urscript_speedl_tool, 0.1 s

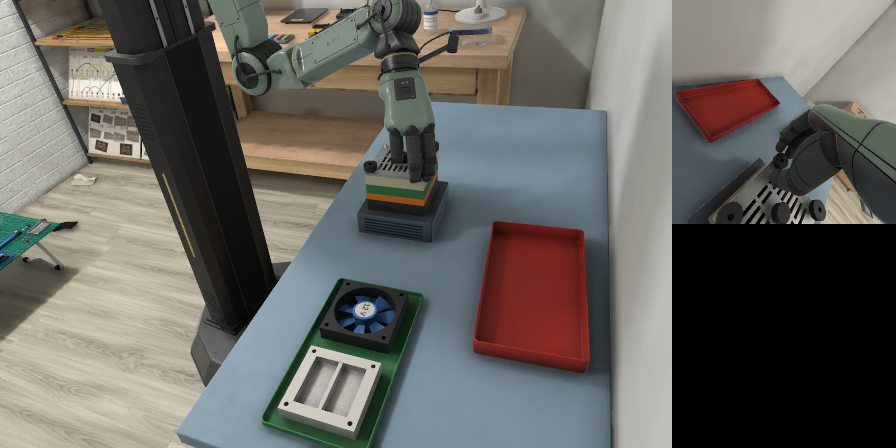R 93 472 782, 1 100 0, -2 0 -100, 29, tips 20 32 149, 31 80 150, 8 80 150, -13 49 79. Camera 623, -7 60 80, 99 12 0

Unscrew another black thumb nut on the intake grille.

speedl(in_tool([-0.001, 0.004, -0.005, -0.03, 0.00, 1.23]), a=5)
rq_move(206)
set_thumb([-0.001, 0.030, 0.000])
set_index([-0.003, -0.029, 0.000])
set_middle([0.000, -0.026, 0.000])
set_ring([0.000, 0.000, 0.000])
